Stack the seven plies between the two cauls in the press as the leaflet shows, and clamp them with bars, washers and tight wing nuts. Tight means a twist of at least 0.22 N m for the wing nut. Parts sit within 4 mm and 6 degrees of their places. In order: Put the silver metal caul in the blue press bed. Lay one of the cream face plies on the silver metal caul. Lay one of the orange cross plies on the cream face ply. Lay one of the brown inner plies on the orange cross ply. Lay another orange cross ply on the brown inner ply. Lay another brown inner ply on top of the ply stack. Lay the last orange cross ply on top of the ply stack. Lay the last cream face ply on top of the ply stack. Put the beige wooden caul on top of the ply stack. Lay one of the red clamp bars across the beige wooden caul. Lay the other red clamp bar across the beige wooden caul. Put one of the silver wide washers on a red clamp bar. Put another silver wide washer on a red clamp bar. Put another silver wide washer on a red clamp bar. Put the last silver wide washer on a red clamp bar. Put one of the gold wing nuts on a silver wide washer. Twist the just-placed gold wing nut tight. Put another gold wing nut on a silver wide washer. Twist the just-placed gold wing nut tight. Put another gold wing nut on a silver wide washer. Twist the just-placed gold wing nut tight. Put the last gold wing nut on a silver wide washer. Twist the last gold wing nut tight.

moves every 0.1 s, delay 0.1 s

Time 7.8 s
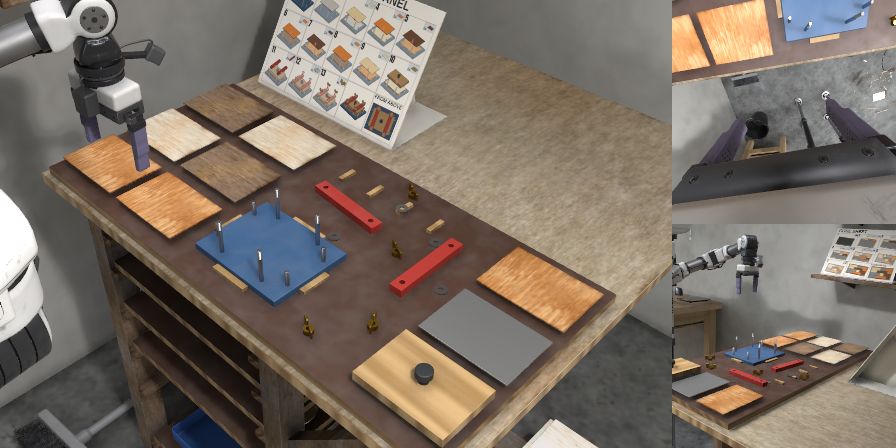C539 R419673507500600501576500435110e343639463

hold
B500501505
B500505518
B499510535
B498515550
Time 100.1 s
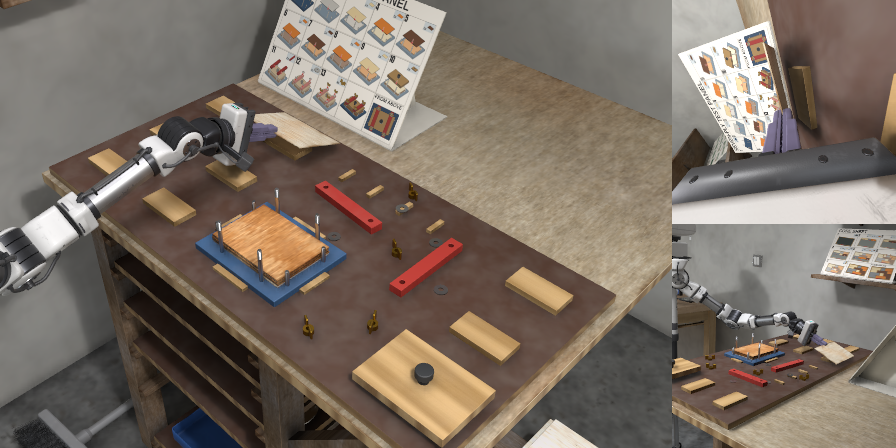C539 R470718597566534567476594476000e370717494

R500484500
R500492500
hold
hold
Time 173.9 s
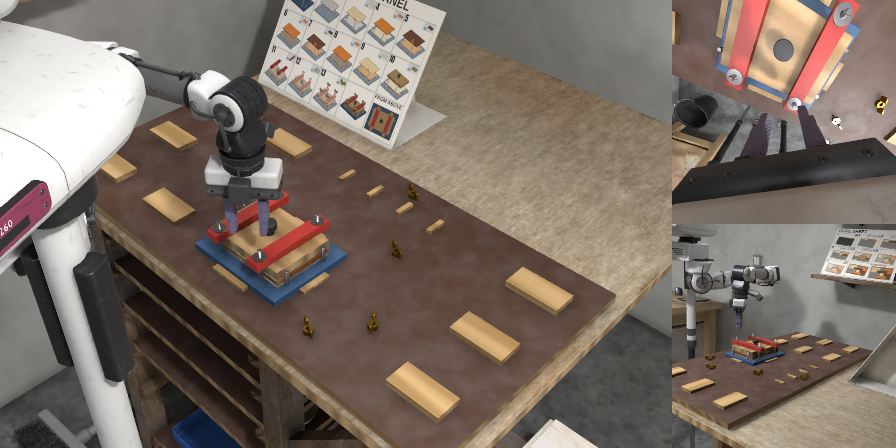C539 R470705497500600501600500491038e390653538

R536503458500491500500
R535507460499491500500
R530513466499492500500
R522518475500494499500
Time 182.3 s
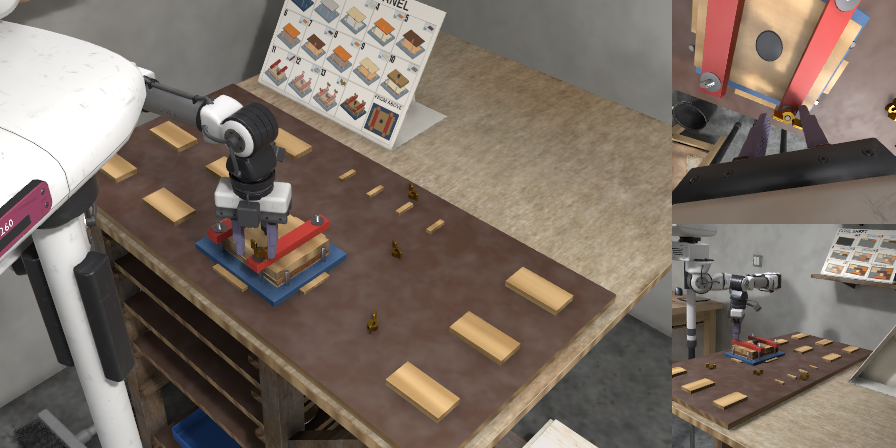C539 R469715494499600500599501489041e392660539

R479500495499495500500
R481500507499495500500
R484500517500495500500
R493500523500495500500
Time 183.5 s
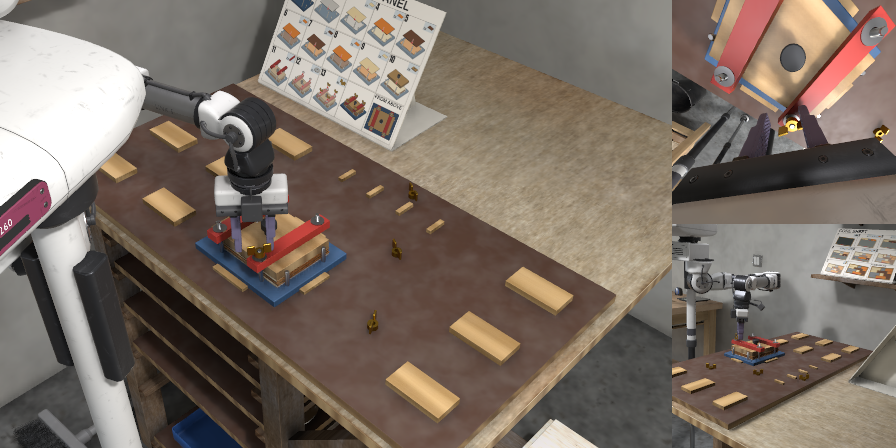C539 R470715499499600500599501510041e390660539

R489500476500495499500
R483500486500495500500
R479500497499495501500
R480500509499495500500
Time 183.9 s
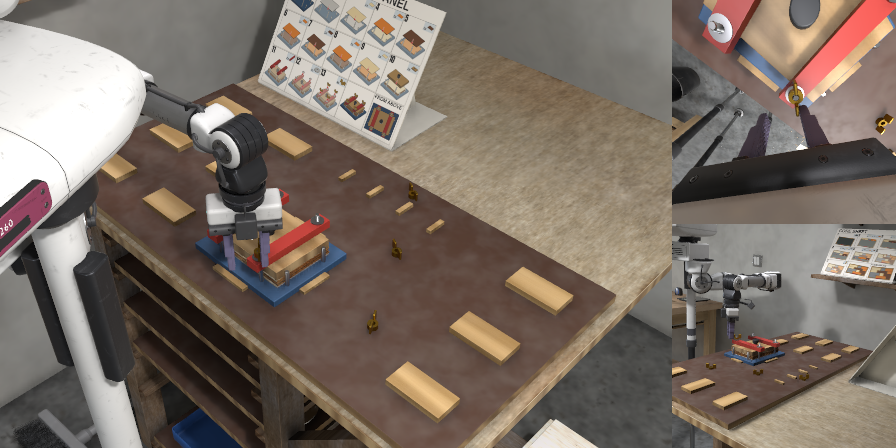C539 R466715490499600500598501519041e389660538

R484500519500495500500
R493500525500495500500
R502500526500495501500
R511500520500494501500
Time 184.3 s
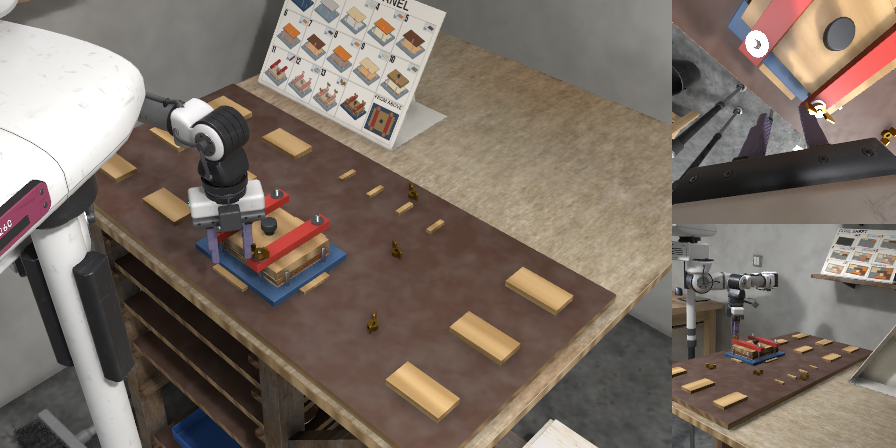C539 R461715496499600499597501525041e380661536

R519500510500495500500e515496505
R522500499500495500500e523494507
R521500488501495500500
R516500479501495500500
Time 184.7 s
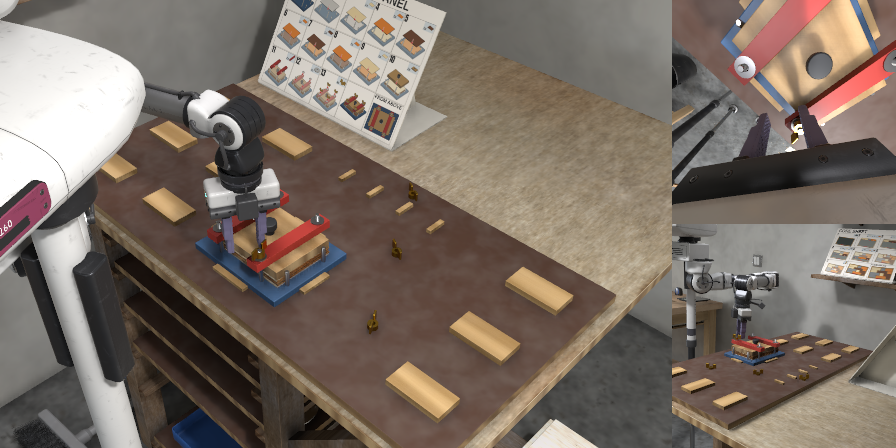C539 R468715500499600499594501533041e388659538

R508500473500495500500
R499500473500495500500
R489500479500495500500
R482500489499495499500
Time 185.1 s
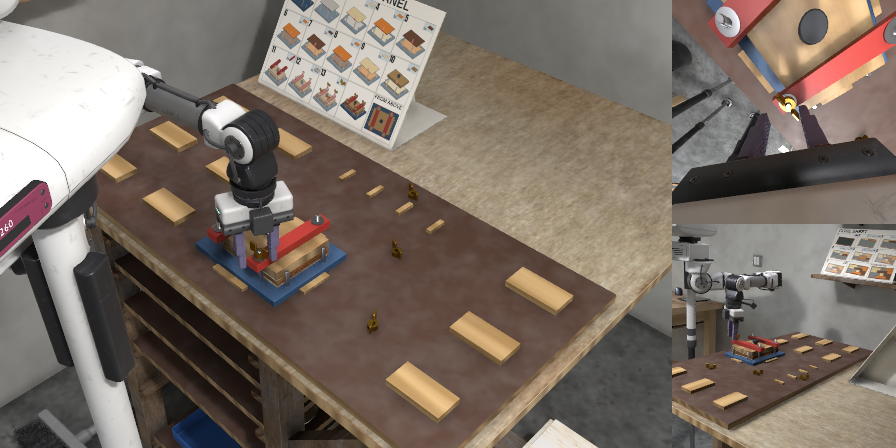C539 R470715490499600500592501540041e395658539

R478500500499495499500
R479500511500495500500
R484500520500495501500
R493500524500494501500
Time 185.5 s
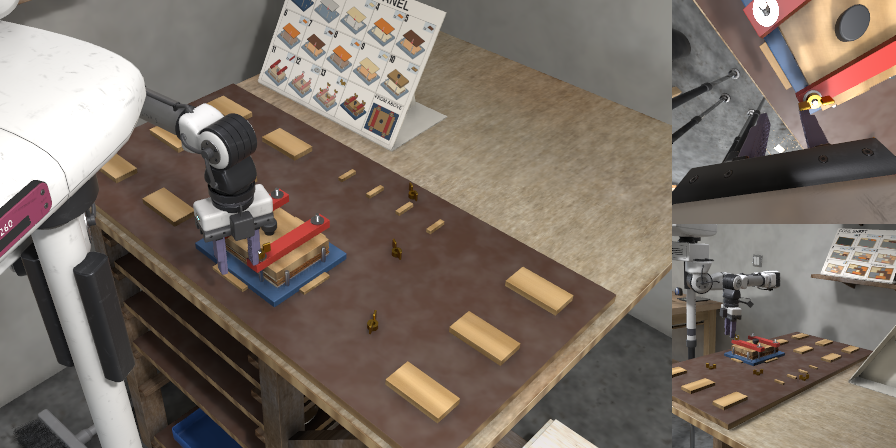C539 R462715491500600500589501546041e383659537

R502500524500494500500
R512500517500495500500
R520500508500495500500e518495505
R523500498500495500500
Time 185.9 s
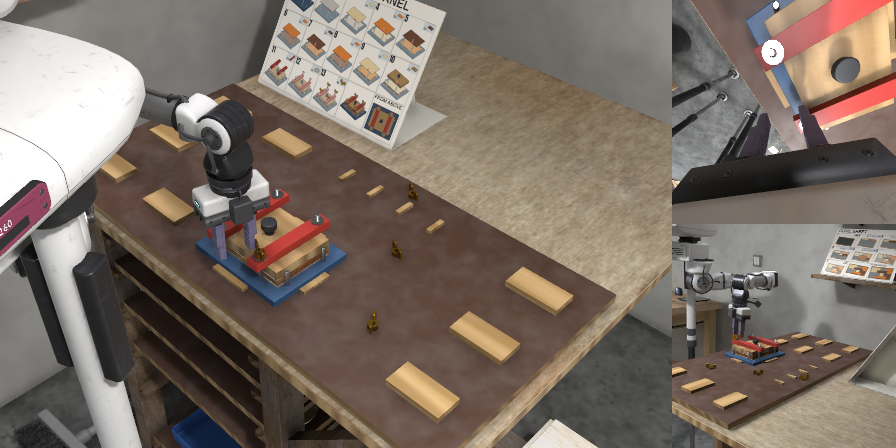C539 R464715499499600499585501553040e384659537

R522500487501495500500
R517500478500495500500
R510500474500495500500
R502497486500496499493
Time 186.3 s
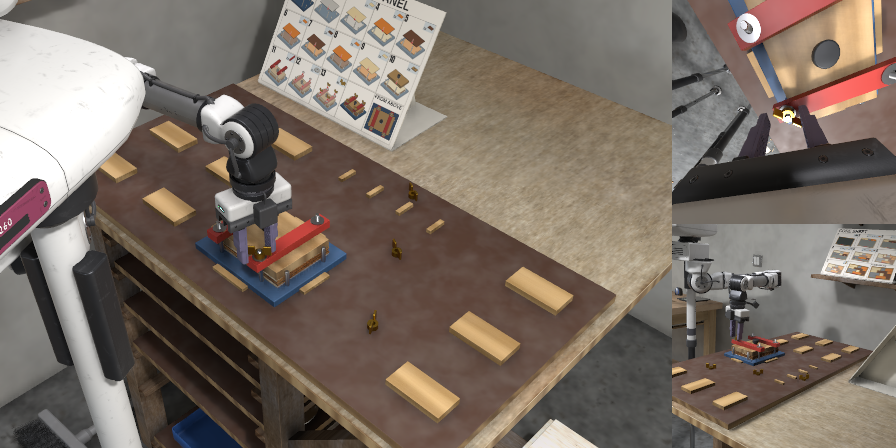C539 R472715493499600499580501560041e396657540

R498492511501498498500
R498491523
R499495515500500499500
hold
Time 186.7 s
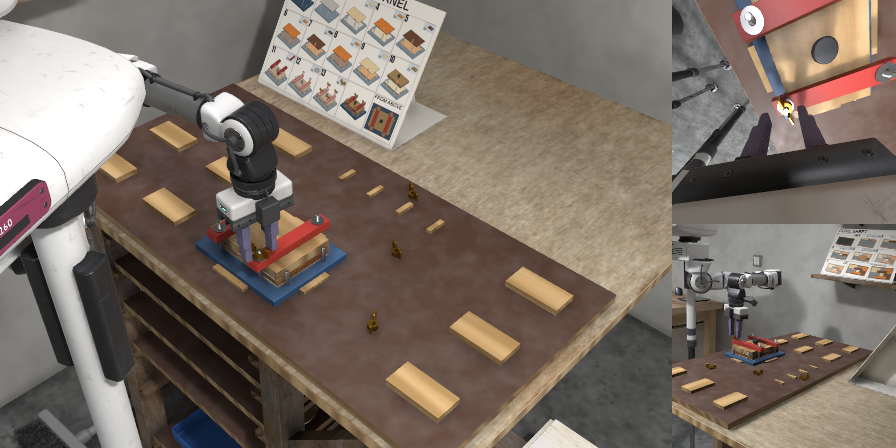C539 R472712497501600500579499562034e391657539

hold
hold
hold
R500501500500500500466
hold
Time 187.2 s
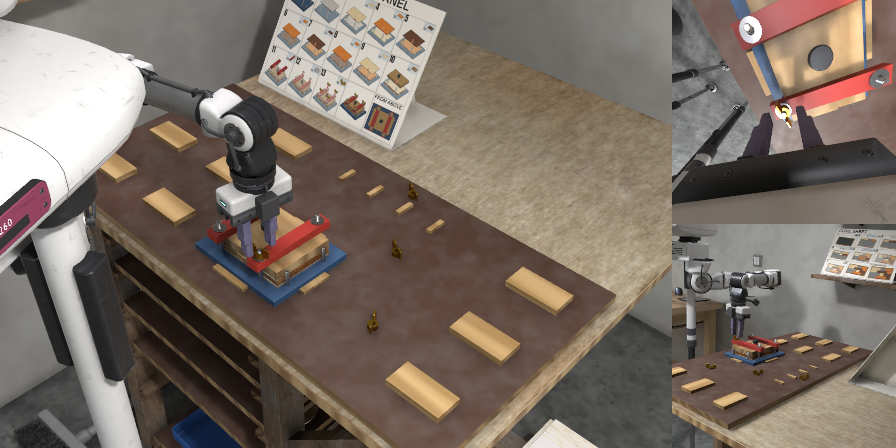C539 R472712497501600500579499562034e391657539

R500500500
hold
hold
hold
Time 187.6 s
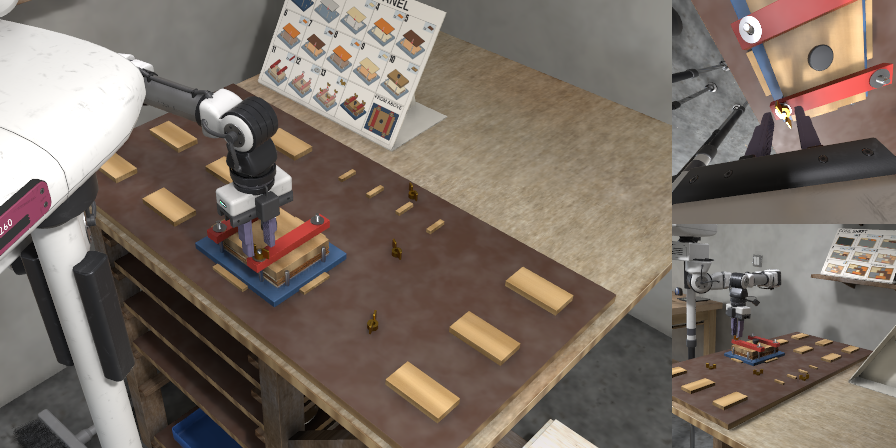C539 R472712497501600500579499562016e391657539

hold
hold
R500500501501513500500
R500500501501535499500e501503499
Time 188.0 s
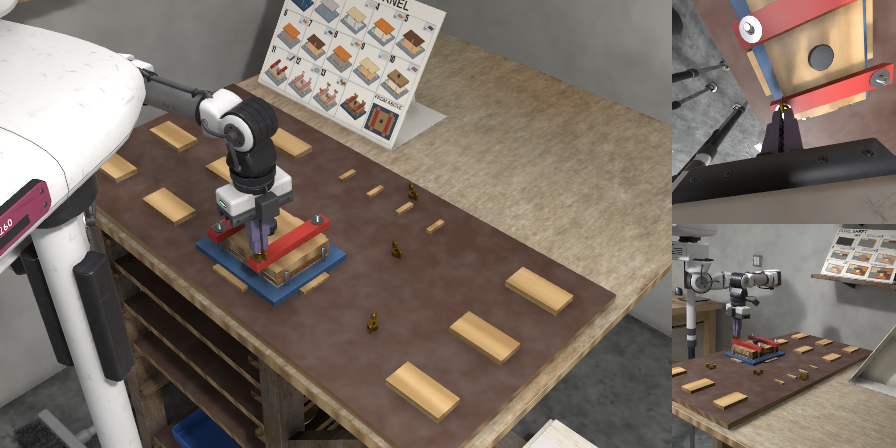C539 R472712497501600500580499561003e391657539

R501500500500551499500
R500500500500556500500
R500500500500557500500e500509501
R500500500500557500500
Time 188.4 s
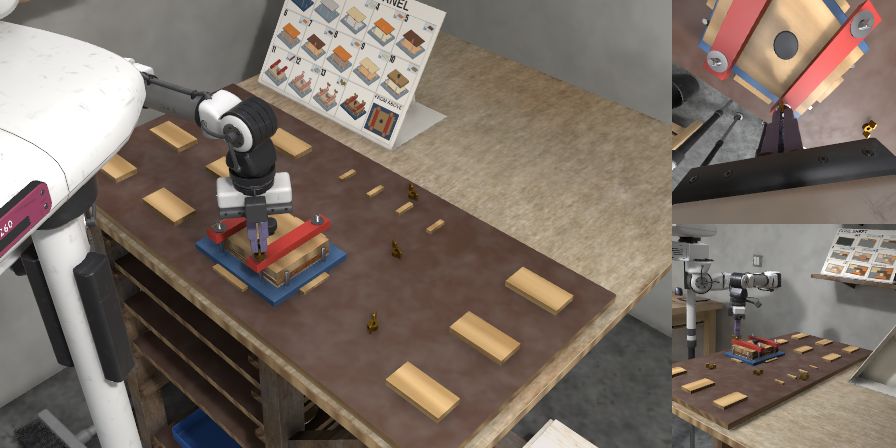C539 R472712497501600500600499493003e392661539

R500500500500545500500
R500500500500523500500
R500500500500507500500
hold
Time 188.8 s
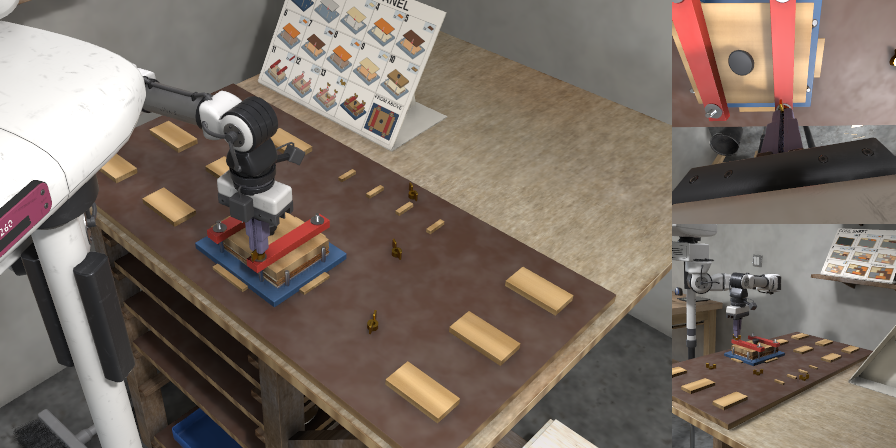C539 R472712497501600500584499446003e392663539

hold
R500500500500524499500e500500499
R500500500500548499500
R500500500501558499500
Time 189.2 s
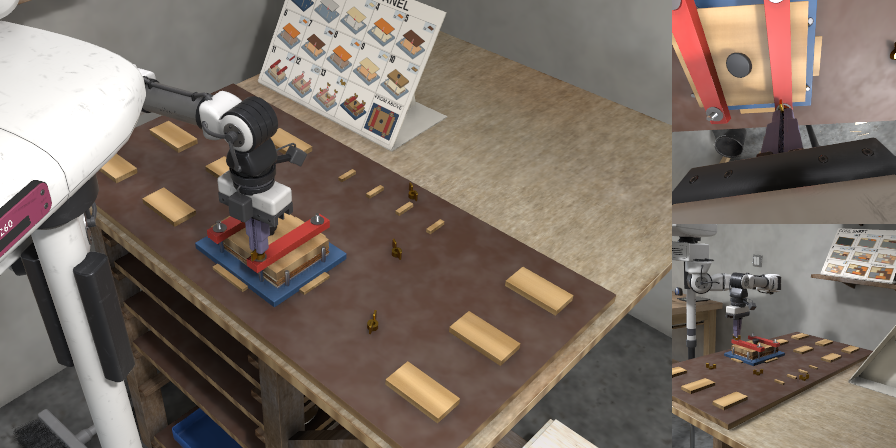C539 R472712497501600500570499428003e392664539

R500500500501555500500
R500500500501536500500
hold
hold
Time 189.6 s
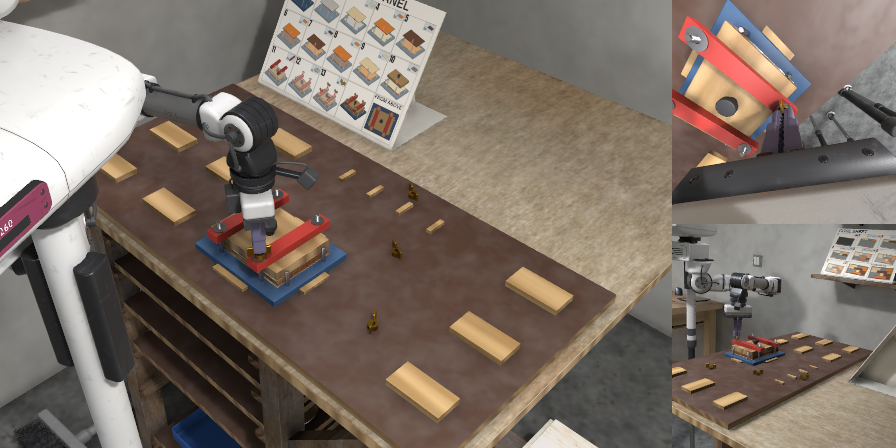C539 R472712497501600500515500401003e393666539

hold
R500500500500524499500e500500499
R500500500500548499500
R500500500500559500500
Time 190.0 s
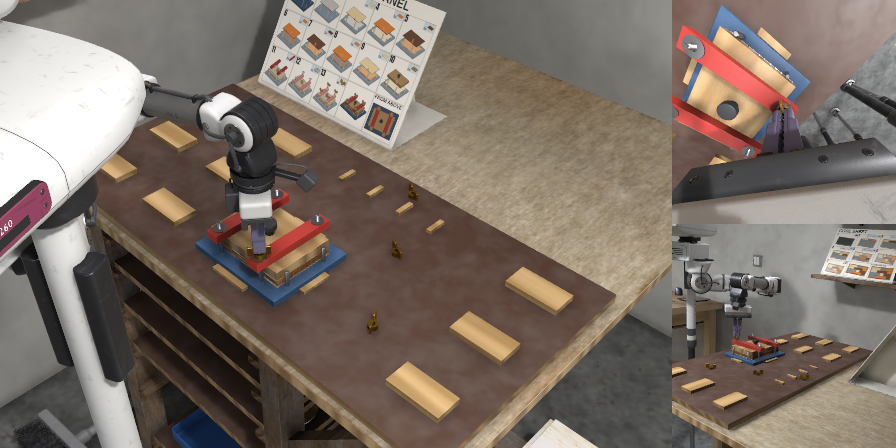C539 R472712497501600500503500400003e392666539

R500500501500555500500e501504500
R500500501500535499500
R500500501500514499500
hold
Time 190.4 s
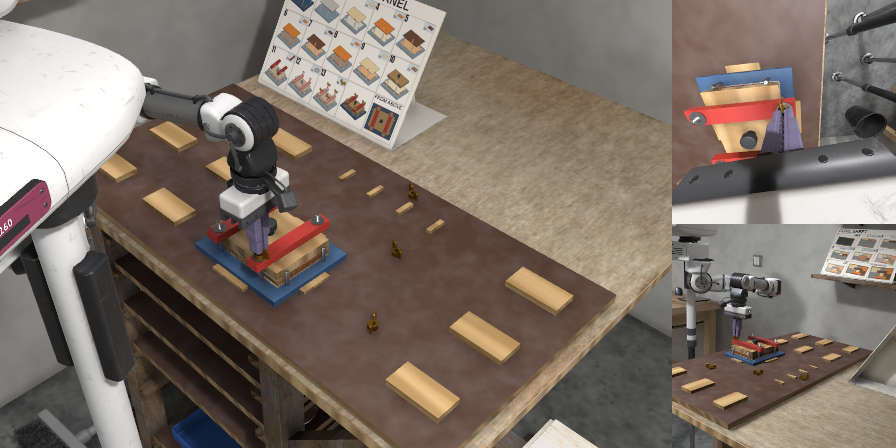C539 R472712497501600500438500422004e393668539

hold
R500500501501524500500
R500500501501546500500e501488500
R500500501501556500500e500484500
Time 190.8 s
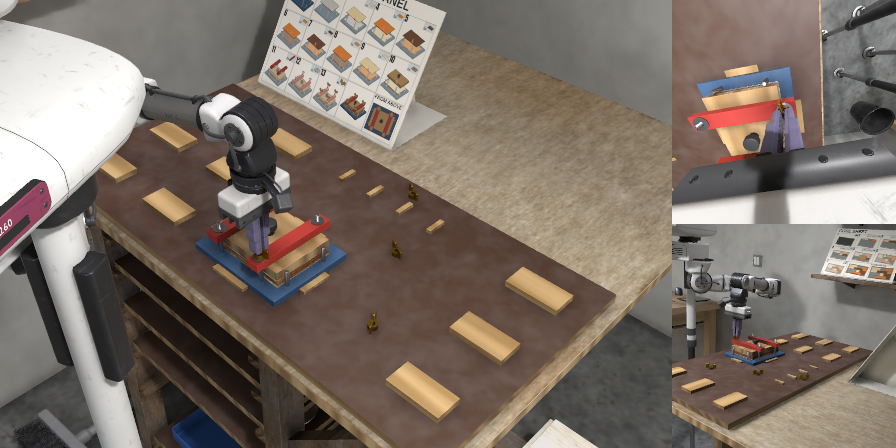C539 R472712497501600500422500438009e393667539

R500500501500553500500
R500500500500535499500
R501500500500516499500
hold
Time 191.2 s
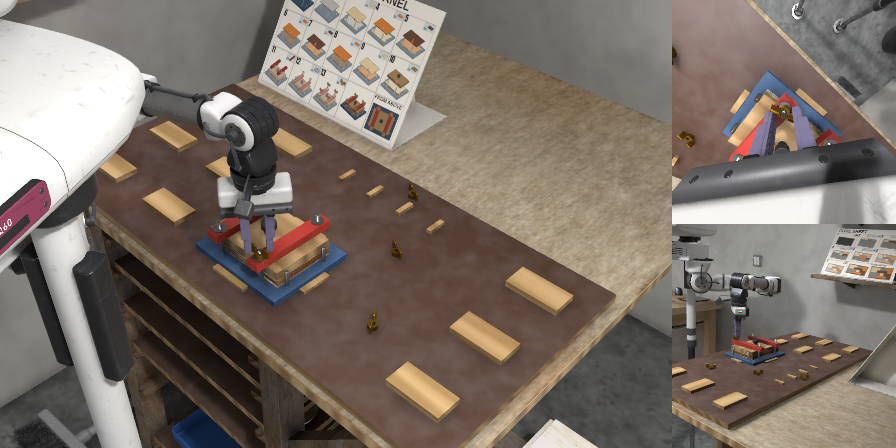C539 R472712497500600500401500487025e392666539

hold
R501500500500505500515
hold
hold
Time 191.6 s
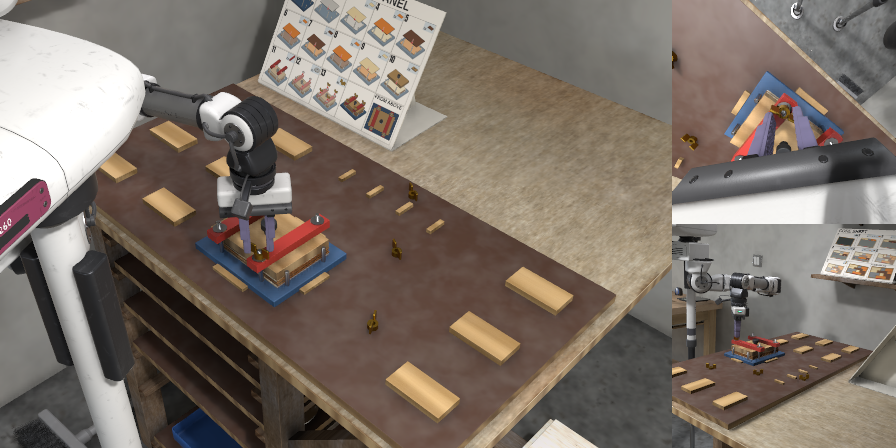C539 R472712497501600500401501490032e392666539

hold
R500499500
R500493500500500500500
R502487499500496500500
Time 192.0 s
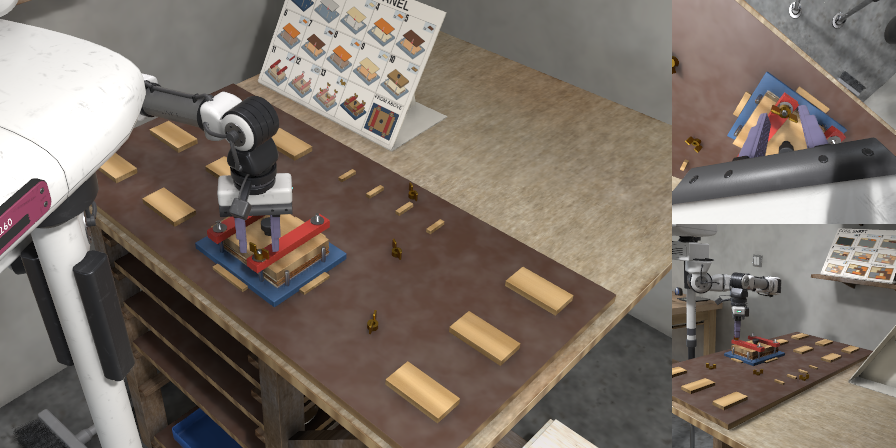C539 R472711497501600500400501492040e393666539

R508486496500487500500e512485501
R514489493500476501497
R521493489500463501500
R526498487500453500500
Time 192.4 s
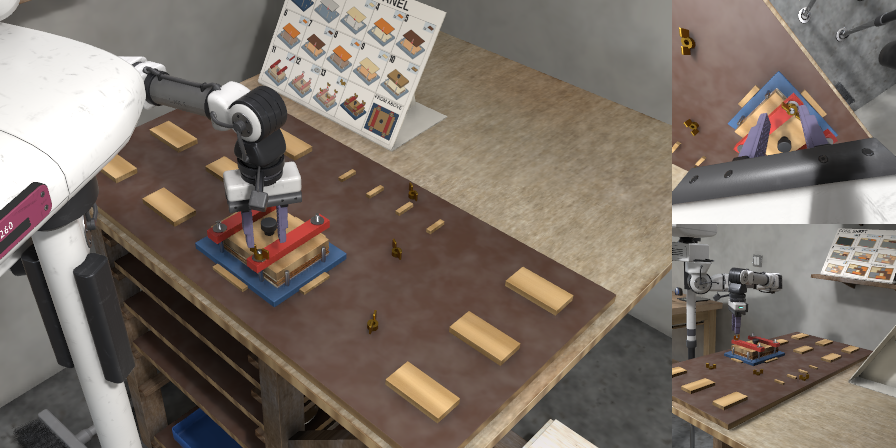C539 R477707494500600500408500460037e400660540

R530503485500447500500e536483500
R531505484500444501500
R532505483500443501500
R532506483500443500500e539489494
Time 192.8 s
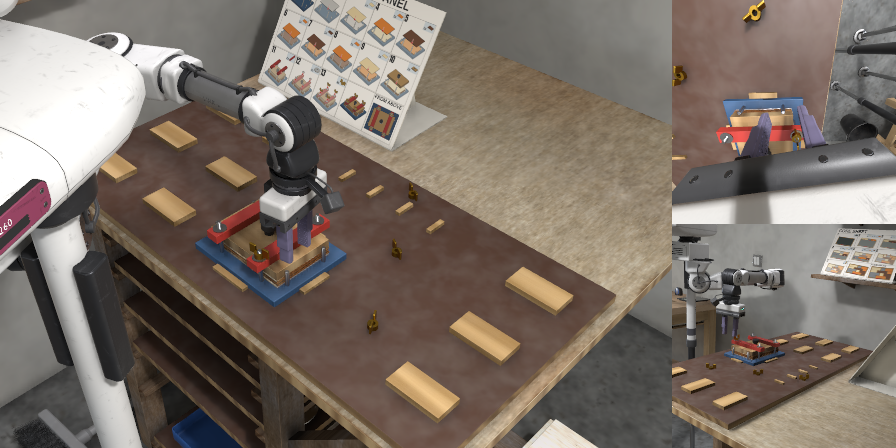C539 R490708487500600500464500407037e417654540

R532505484500443500500e536488493
R532505484500443500500e536489491
R532505484501442500500e536492490
R532506484501443500500e536493488
